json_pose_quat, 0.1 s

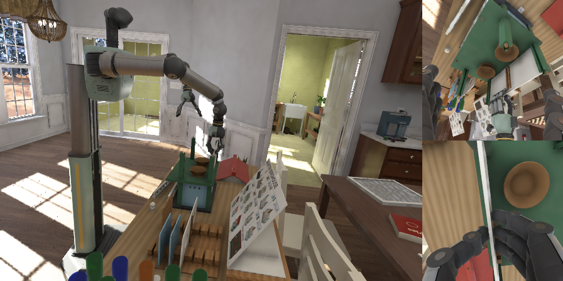R 651 -158 309, -3 2 -100, -98 19 3, 1, tips 0 -12 145, 23 7 146, 0 7 147, -23 8 147. L 496 83 467, 16 -42 -89, 93 36 -1, 126, tips 0 76 145, 23 -74 147, 0 -74 147, -23 -74 147. Base. Camera 527 -1390 709, 8 96 -27, 99 -6 9
{"right": {"position": [0.651, -0.158, 0.309], "rotation": [0.005, 0.635, -0.772, -0.017], "gripper": 0.001, "thumb": [0.000, -0.012, 0.145], "index": [0.023, 0.007, 0.146], "middle": [0.000, 0.007, 0.147], "ring": [-0.023, 0.008, 0.147]}, "left": {"position": [0.496, 0.083, 0.467], "rotation": [0.188, 0.549, 0.804, -0.133], "gripper": 0.126, "thumb": [0.000, 0.076, 0.145], "index": [0.023, -0.074, 0.147], "middle": [0.000, -0.074, 0.147], "ring": [-0.023, -0.074, 0.147]}, "base": [0.000, 0.000, 0.000]}

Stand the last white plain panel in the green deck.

{"right": {"rotation": [0.005, 0.636, -0.772, -0.018], "gripper": 0.005, "thumb": [0.000, -0.014, 0.145], "index": [0.023, 0.010, 0.146], "middle": [0.000, 0.010, 0.147], "ring": [-0.023, 0.011, 0.147]}, "left": {"thumb": [0.000, 0.075, 0.145], "middle": [0.000, -0.073, 0.147], "ring": [-0.023, -0.073, 0.147]}}
